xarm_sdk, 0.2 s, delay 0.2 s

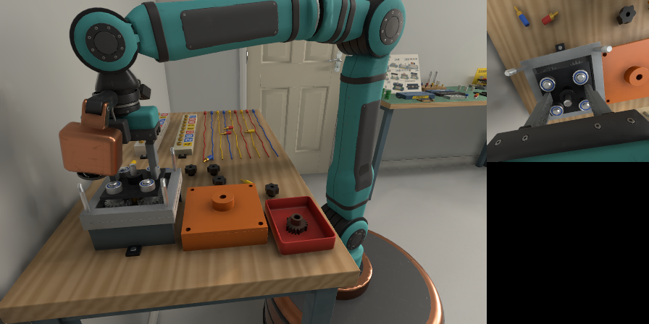R 539 340 112, 0 0 -100, -96 -26 0, 62. Camera 273 731 349, 14 -88 -45, -99 -15 -1
arm.set_servo_cartesian([538.7, 339.7, 112.0, 179.9, -0.3, -74.7])
arm.set_gripper_position(476)

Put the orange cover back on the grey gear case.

arm.set_servo_cartesian([519.1, 336.8, 157.8, 179.9, -0.2, -74.7])
